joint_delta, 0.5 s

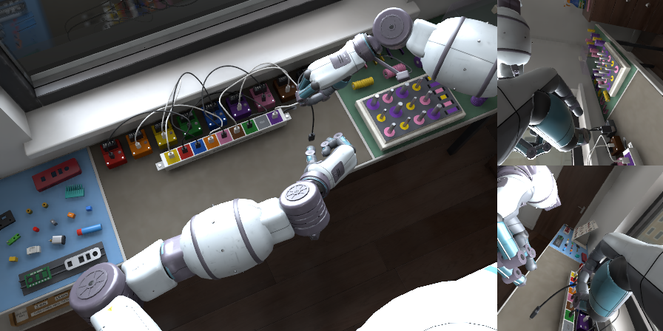R joints 82 62 -82 99 134 -54 -71, 618 -201 273, 1 34 -94, 5 94 35, 0, tips 24 50 134, 28 65 136, 9 56 79. L joints 59 25 -79 128 7 -62 -1, 512 -188 237, 75 -8 -65, -3 99 -15, 14, tips 22 -34 153, 23 -82 155, 9 -54 93. Torso joints 557. Base. Camera 148 151 1299, 34 -14 -93, -39 -92 0

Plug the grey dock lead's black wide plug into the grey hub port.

Rt502512493i502489493m500500500 L513511487435536600480500t500500500i500500500m500499500 B500500500
